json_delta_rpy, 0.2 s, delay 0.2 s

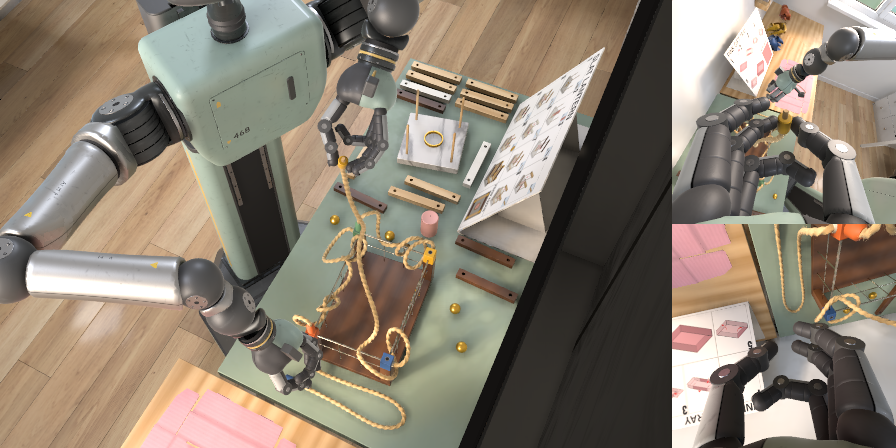R 558 -191 232, 35 30 -89, -43 89 14, 15, tips 0 -16 145, 23 19 147, 0 16 146, -23 -21 97. L 411 3 546, 39 -68 -62, -76 -62 20, 11, tips 0 15 146, 23 -25 146, 0 -13 147, -23 22 97. Base. Camera 990 -337 1442, -46 25 -85, 56 83 -6

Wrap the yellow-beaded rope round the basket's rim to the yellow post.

{"right": {"position": {"x": -0.4, "y": 0.0, "z": -0.1}}, "left": {"position": {"x": 20.2, "y": 2.9, "z": -62.9}, "rotation": {"roll": 5.2, "pitch": 15.3, "yaw": 10.8}, "grip": 0.00}}
